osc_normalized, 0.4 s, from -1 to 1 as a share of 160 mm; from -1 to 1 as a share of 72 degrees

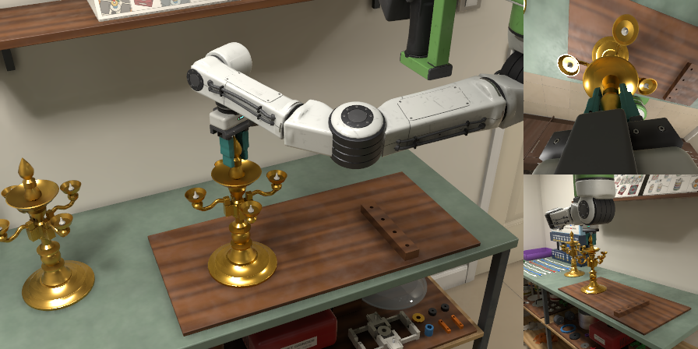R 653 504 330, 0 0 -100, 44 -90 0, 33. Base. Camera -475 847 1035, 79 -28 -54, -36 -93 -4

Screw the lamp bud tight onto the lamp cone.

[0.001, -0.001, -0.002, 0.000, 0.000, -0.631, 0.98, 0.000, 0.000, 0.000]
